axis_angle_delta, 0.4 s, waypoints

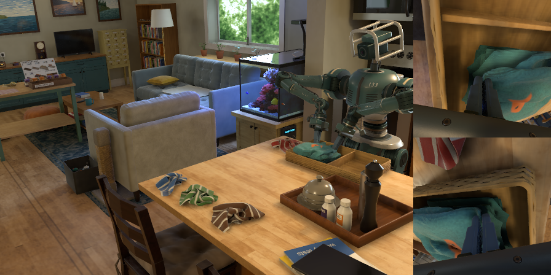R 391 -70 60, 41 20 -89, -91 0 -42, 4. L 372 37 60, 41 -23 -88, 91 0 42, 3. Base. Camera 2038 1264 843, -54 -77 -33, -81 59 -5

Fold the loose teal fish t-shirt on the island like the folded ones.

right position: -0.1 0.0 0.1; rotation: -0.34 0.94 0.01 0.9; gripper: 0.3
left position: 0.0 0.1 0.1; rotation: 0.25 0.97 -0.04 1.1; gripper: 0.1
base: 0.0 0.0 0.0
